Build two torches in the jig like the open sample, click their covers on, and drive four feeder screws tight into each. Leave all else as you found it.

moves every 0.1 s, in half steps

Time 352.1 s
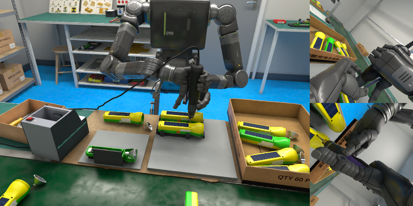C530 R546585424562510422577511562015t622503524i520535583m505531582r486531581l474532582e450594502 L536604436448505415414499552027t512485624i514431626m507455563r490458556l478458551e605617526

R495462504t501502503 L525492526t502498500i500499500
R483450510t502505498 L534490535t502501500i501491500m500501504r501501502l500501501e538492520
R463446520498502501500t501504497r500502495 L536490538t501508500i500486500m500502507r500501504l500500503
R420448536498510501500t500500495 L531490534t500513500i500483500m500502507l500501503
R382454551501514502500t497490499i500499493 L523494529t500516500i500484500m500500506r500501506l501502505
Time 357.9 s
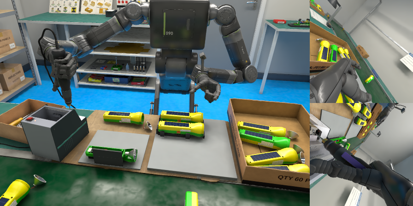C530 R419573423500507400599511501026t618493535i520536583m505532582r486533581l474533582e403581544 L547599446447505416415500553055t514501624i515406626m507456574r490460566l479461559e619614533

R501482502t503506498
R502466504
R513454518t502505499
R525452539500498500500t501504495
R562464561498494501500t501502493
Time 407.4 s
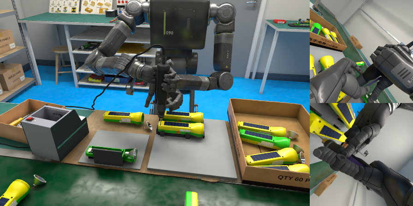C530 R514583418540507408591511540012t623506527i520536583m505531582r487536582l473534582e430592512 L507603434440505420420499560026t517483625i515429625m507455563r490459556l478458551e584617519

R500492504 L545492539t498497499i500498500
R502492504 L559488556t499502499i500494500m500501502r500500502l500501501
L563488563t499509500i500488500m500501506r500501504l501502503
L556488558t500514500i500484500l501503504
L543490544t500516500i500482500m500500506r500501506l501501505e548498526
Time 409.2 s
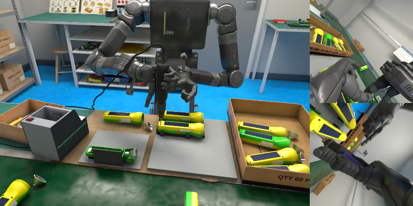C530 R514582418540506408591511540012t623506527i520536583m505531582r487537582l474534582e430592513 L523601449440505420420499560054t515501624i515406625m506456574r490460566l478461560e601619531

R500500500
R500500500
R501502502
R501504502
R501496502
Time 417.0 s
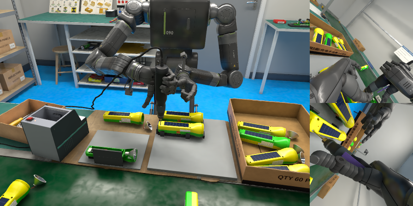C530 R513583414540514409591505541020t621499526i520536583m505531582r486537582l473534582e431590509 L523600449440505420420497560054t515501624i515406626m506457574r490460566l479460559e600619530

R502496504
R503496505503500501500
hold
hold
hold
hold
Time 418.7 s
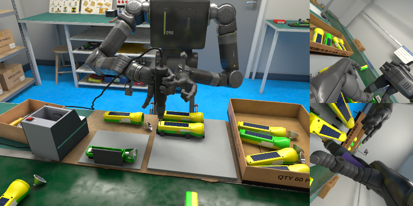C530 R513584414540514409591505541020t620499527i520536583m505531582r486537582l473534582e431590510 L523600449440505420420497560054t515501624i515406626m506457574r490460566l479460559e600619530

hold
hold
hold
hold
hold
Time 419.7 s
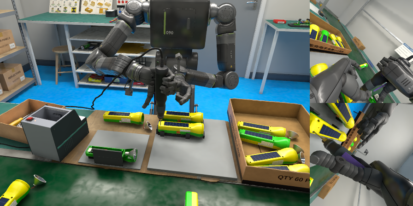C530 R513584414540515409591505541020t620499527i520536583m505531582r486537582l473534582e431590509 L516601442440509420420496560045t515493624i515410625m506457574r490460566l479460559e593619526

R504516498 L441502435510500498500t500495500i500506500
R504518498 L449502444507500497500t500495500i500505500
R503520501 L463500458505500497500t500496500i500506500
L483500477t500496500i500505500e481490478
R504520503 L496500491t500497500i500505500
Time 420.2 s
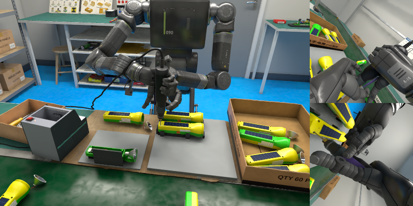C530 R513584413540516410591505541020t620499527i520536583m505531582r486537582l473534581e432589509 L506601431441514421420495559033t515487624i515420625m506457574r490460566l479460559e580616517

Lt500497500i500505500
Lt500497500i500505500
Lt500496500i500505500
Lt500496500i500505500
Lt500496500i500504500
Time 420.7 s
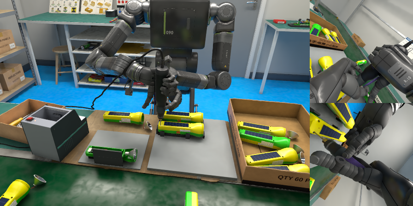C530 R513584413540517410591505541020t620499527i520536583m505531582r486537582l473534581e432589508 L506602431441514421420494559026t515482624i515426625m506457574r490460566l479460559e581616517

L502500499t500501500i499500500
R504522503 Lt500489498i501511498m500500499r500499498l500500499
L502502499t502476495i503523494m500500497r500500497l500500497
R502524504 L502504499t503467490i505531489m500500497
R502526504 L502504499t502471491m500500497r500500497l501500498
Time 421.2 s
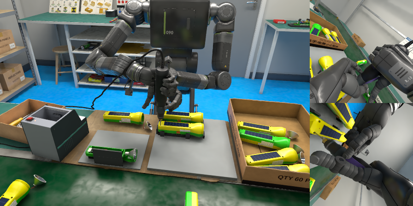C530 R513585413540517410591505541020t620499527i520536583m505531582r486537582l473534581e432589508 L506603431441514421420494559017t516476624i517430625m506457571r490460563l479460557e581616517

R502526504 L502502499t502471491i504532488m500500497r500500497l501499498
R504526503 L502500499m500500497r500500497l500499498
L503500501t503471490m500500497r500500497l500500498
R503520505 L503500501m500500497r500500497l500500498
R502518504
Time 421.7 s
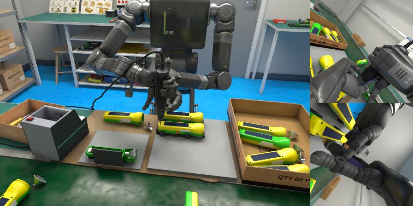C530 R513586413540517410591505541020t620499527i520536583m505531582r486537582l473534581e432590509 L506604431440514421420494559018t514477624i514431625m506457566r491460559l479460553e581616517

Lm500500497r499499498l500499498
hold
hold
Lm500499499r500499499l500499499
hold
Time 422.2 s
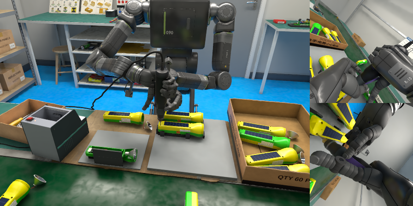C530 R513586413540517410591505541020t620499527i520536583m505531582r486537582l473534582e432590509 L506604431441514421420494559018t514476624i514431625m506456563r490459557l478458551e581616517

L502496499
Lm500499499r500499499
hold
hold
R503512505 Lt502484496i503516496
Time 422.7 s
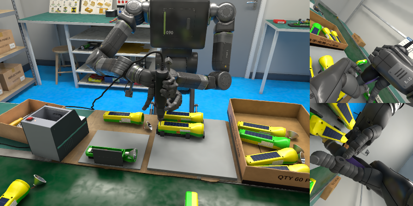C530 R513586413540517410591505541020t620499527i520536583m505531582r486537582l473534582e432590509 L506603430440514421420494559019t514477624i514431625m506455562r490458556l478458551e581616517

R502504508 L504494500t501500500i500501500
R502500508 L505494502t500501500i500499500
R501492506 L509494505t501500500i500498500m500501501
R501478506 L519494511t501497500i500498500
R497462508 L530490521t502497500i500498500
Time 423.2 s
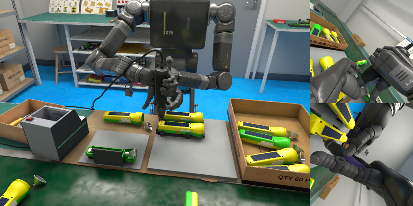C530 R513584414540515410591505541020t620499527i520536583m505531582r486537582l473534582e432590509 L508602432440513421420494560028t514485625i514428625m506456563r490458556l478458551e582616518

R487448519496502502500 L540488530t502503499i500492500m500501504r500501504l500502502
R471442538496502502500 L542486533t501509499i500487500m500500506l500501503
R443442571492506502500 L535488532t501515500i501483500m500500508r500503504l501502505
R412448599487510501500 L527490525t500514500i500485500m500500506r500501505l500501504
R388454606488514503500 L516494515i501492500m500500505l500500503
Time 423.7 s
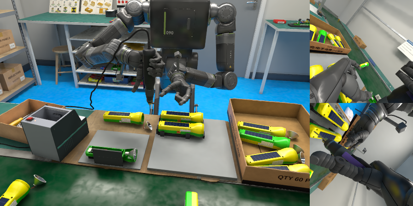C530 R499571430534508406593509535020t620499527i520536583m505531582r486537582l473534582e417585520 L516599438441514421420494559051t515498624i515407625m506457572r490460563l478460556e590618523

R374460590490516502500 L507496510t500504500i500497500r500499503l500500502
R360470559496520502500 L509496518r500500502
R349480531499524503500 L514494535r500500502l500500501
R345482518501526502500e459458605 L522488556499498498500l500500501e522506527
R340482513501526502500e474468596 L527486567e527508534
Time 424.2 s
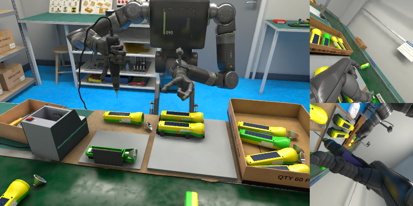C530 R461565441516505401598510516020t620499527i520536583m505531582r486537582l473534582e398573550 L520597447441514420419495559054t515501624i515406625m506456574r490460566l478460558e593619526

R337486501501524502500e487482575 L524488561497498499500l501501501e522506534
R344490483501522502500e495494540 L518492542e515506526
R359496454502518499500e503510496 L508494521
R382504432502514499500e509518458 L504498505
R411510424e514520440 L504500498
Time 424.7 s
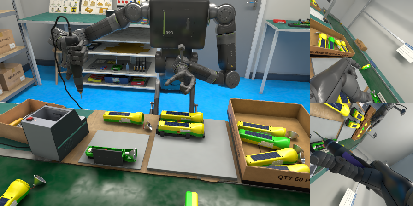C530 R426565433502504400599510502020t620499527i520536583m505531582r486537582l473534582e398574555 L522596455442514420419496558054t515501624i515406625m506456574r490460566l479461559e597620532

R443516434e516516440
R470520455e513512456
R488522475
R497514493
R500504500503502501500
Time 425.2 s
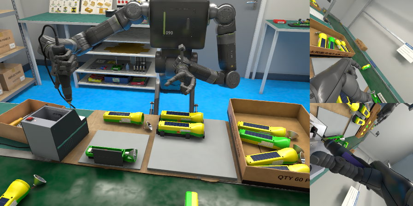C530 R419570424501504400599510501020t620499527i520536583m505531582r486537582l473534582e401578545 L522596455442513420419496558054t515501624i515406625m506456574r490460566l479461559e597620532

hold
hold
hold
hold
hold
L501500502
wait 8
R504494500
hold
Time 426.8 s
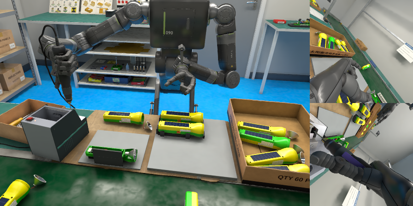C530 R420570424500505400599510501020t620499527i520536583m505531582r486537582l473534582e401578546 L522596455442513420419496558054t515501624i515406625m506456574r490460566l479461559e597620532

hold
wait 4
R501496502
R498496501
R497498499
hold
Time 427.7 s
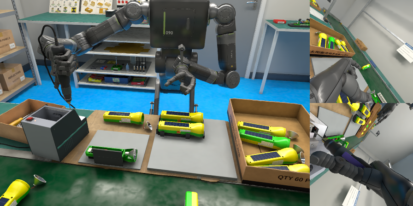C530 R419570424500504400599510501020t620499527i520536583m505531582r486537582l473534582e401578545 L522596455442513420419496558054t515501624i515406625m506456574r490460566l479461559e597620532

R503500501
R504502503
R504504503
R503504501
R503504501
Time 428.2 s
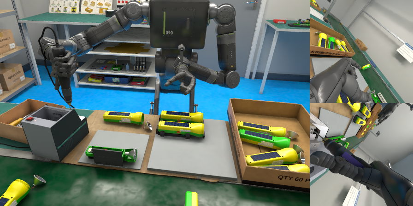C530 R419571424500504400599510501020t620499527i520536583m505531582r486537582l473534582e402579546 L522596455442513420419496558054t515501624i515406625m506456574r490460566l479461559e597620532

R503504501
R501504502
R501506502
R503496501
hold
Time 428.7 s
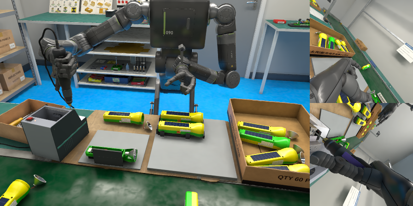C530 R419572424500505400599510501020t620499527i520536583m505531582r486537582l473534582e402579546 L522596455442513420419496558054t515501624i515406625m506456574r490460566l479461559e597620532

hold
hold
hold
hold
R503478501
R504462505
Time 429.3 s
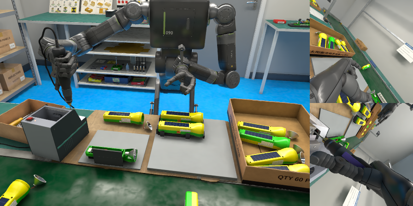C530 R419570424500505400599510501020t620499527i520536583m505531582r486537582l473534582e402579546 L522596455442513420419496558054t515501624i515406625m506456574r490460566l479461559e597620532

R515450522
R534456544
R569468571503496501500
R604484586502492499500
R632496570502486499500
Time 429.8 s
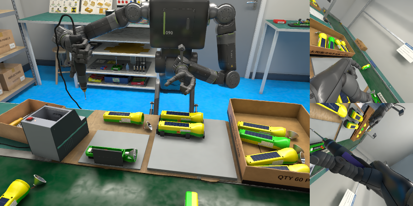C530 R435563439504505400599510504020t620499527i520536583m505531582r486537582l473534582e397571557 L522596455442513420419496558054t515501624i515406625m506456574r490460566l479461559e597620532

R647502544503482501500
R652506513501478502500e506510457
R653508492500476500500e518532425
R654510481502474499500e530542404
R654510481503472501500e540540397
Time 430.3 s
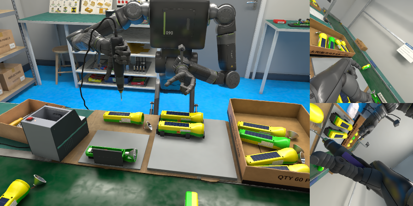C530 R474566440522504403597509523020t620499527i520536583m505531582r486537582l473534582e399574547 L522596455442513420419496558054t515501624i515406625m506456574r490460566l479461559e597620532

R657510477503472501500e555544390
R652512471505474502500
R631518449509480500500
R607522432513486500500
R582526430513490500500
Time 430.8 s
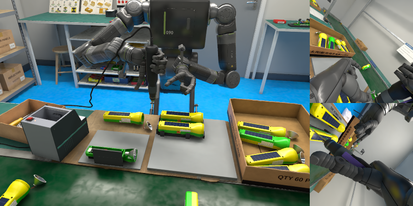C530 R507571429539509408592507539020t620499527i520536583m505531582r486537582l473534582e416584520 L522596455442513420419496558054t515501624i515406625m506456574r490460566l479461559e597620532

R563522442512492501500
R540522463509496500500
R522520481
R510520493
R504516500
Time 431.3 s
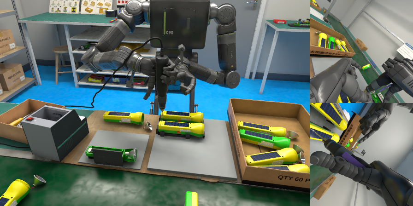C530 R514578422541512410591504542020t620499527i520536583m505531582r486537582l473534582e426588512 L522596455442513420419496558054t515501624i515406625m506456574r490460566l479461559e597620532

R503510501
hold
R501496502502498504500
R501496502
hold
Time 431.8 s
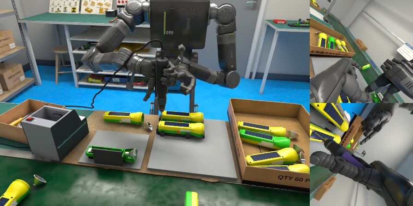C530 R514579422542513410590505543020t620499527i520536583m505531582r486537582l473534582e426588512 L522596455442513420419496558054t515501624i515406625m506456574r490460566l479461559e597620532

hold
hold
hold
hold
L508496512
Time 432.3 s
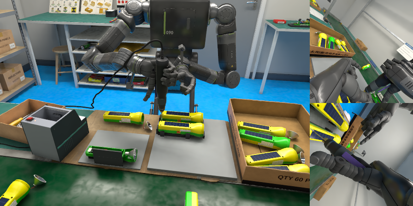C530 R514579421542513410590505543020t620499527i520536583m505531582r486537582l473534582e427588512 L522596455442513420419496558054t515501624i515406625m506456574r490460566l479461559e597620532

L514494520
L516496519
L511496515
L506496508
hold
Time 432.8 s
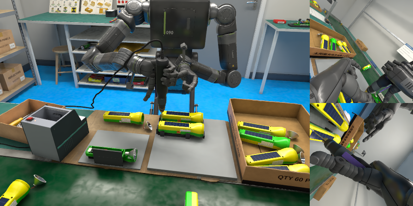C530 R514579422542513410590505543020t620499527i520536583m505531582r486537582l473534582e427588512 L525596458442513420419496558054t515501624i515406625m506456574r490460566l479461559e599620535

hold
hold
R503498501
hold
R503500501
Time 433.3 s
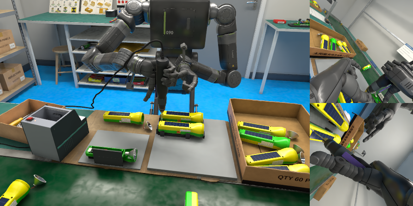C530 R514579421542513410590505543020t620499527i520536583m505531582r486537582l473534582e427588512 L525596458442513420419496558054t515501624i515406625m506456574r490460566l479461559e599620535

R503502501
R501506502
R501506502
R501506502
R501508502
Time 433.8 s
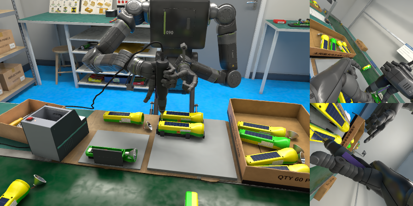C530 R514581421542513410590505543020t620499527i520536583m505531582r486537582l473534582e427589512 L525596458442513420419496558054t515501624i515406625m506456574r490460566l479461559e599620534

R501496502
hold
hold
hold
hold
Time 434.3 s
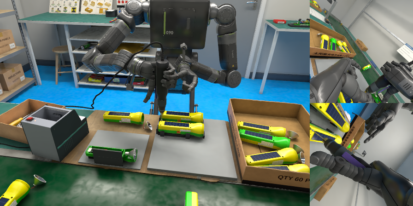C530 R514581421542513410590505543020t620499527i520536583m505531582r486537582l473534582e427589512 L525596458442513420419496558054t515501624i515406625m506456574r490460566l479461559e599620534

hold
hold
hold
R502498499
R502500499
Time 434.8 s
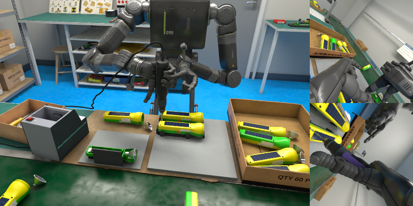C530 R514581421542513410590505543020t620499527i520536583m505531582r486537582l473534582e427589512 L525596458442513420419496558054t515501624i515406625m506456574r490460566l479461559e599620534

R501502502
R501502502
R501502502
R501502502
R501502502
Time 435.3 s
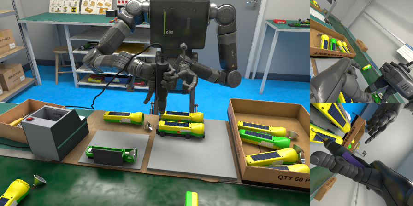C530 R514582421542513410590505543020t620499527i520536583m505531582r486537582l473534582e427590513 L525596458442513420419496558054t515501624i515406625m506456574r490460566l479461559e599620534

R501502502
R501502502
R501502502
R501504502
R501496502
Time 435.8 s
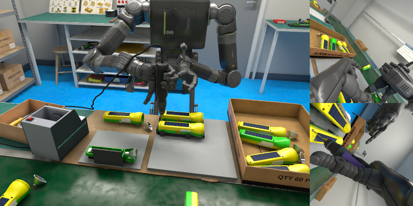C530 R514583421542513410590505543020t620499527i520536583m505531582r486537582l473534582e427590513 L525596458442513420419496558054t515501624i515406625m506456574r490460566l479461559e599620534

hold
hold
hold
hold
hold
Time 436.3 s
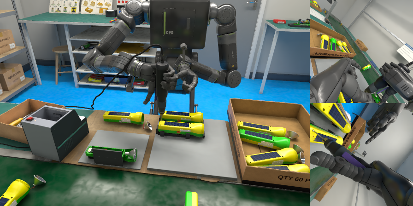C530 R514583421542513410590505543020t620499527i520536583m505531582r486537582l473534582e427590513 L525596458442513420419496558054t515501624i515406625m506456574r490460566l479461559e599620534

R503496501
hold
hold
hold
hold
R501498502
